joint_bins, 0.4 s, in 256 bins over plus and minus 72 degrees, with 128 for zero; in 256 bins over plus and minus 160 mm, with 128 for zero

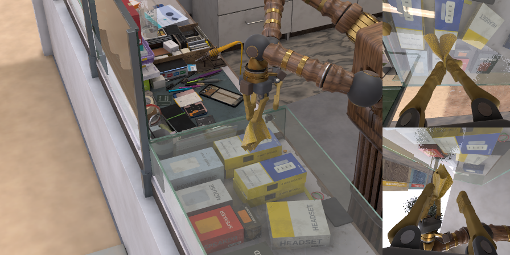R joints 131 49 45 123 -54 2 -20, 482 -75 245, 46 80 -38, -87 50 0, 50. L joints 114 0 83 48 -76 -102 70, 565 28 289, 9 11 -99, -38 92 7, 3. Torso joints 319. Camera 1175 1350 1365, -24 -76 -61, -94 34 -5

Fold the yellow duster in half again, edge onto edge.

129 128 128 128 137 127 119 128 129 128 128 128 129 128 128 13 136
